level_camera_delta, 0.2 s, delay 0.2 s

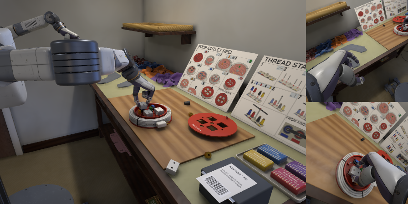R -43 353 813, -8 100 1, 88 7 46, 13, tips 15 27 124, 15 65 125, 6 45 63, -10 43 56, -22 41 51. L -481 195 1263, 10 93 -36, -95 -2 -32, 27, tips 15 -14 124, 21 -77 125, 6 -34 76, -9 -32 67, -20 -34 61. Base. Camera 1225, 0 39 92, 100 0 0

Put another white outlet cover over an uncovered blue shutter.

R502508501502500511487t502518494i503482494m500500500r500499500l500500500 L500500500500500500499t500500500i500500500m500500500r500500501l501500501
